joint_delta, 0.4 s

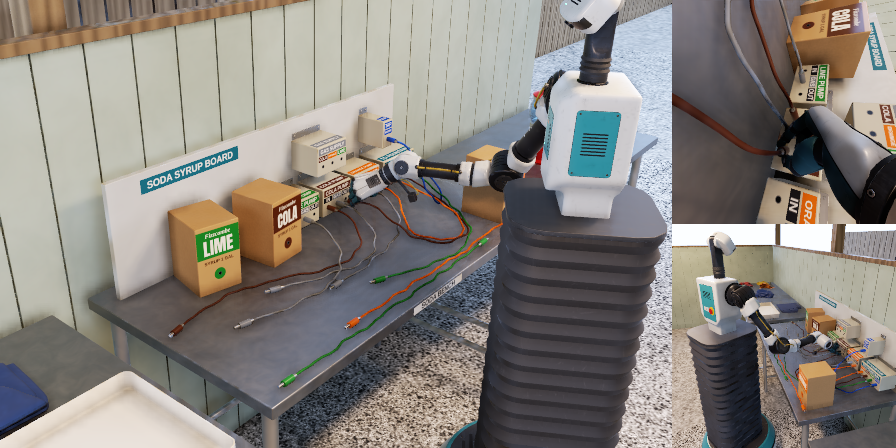R joints 17 26 72 38 -37 -74, 577 -457 55, 48 -49 -73, 72 70 1, 0, tips 1 36 122, 18 55 125, 7 45 63, -10 44 55, -22 42 51. Torso joints 433. Base. Camera 319 1708 1053, 13 -89 -44, -99 -15 1

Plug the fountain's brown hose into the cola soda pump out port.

R505500494502500496500t509513497i501488495m500500500r500500500l501500500 B500500500
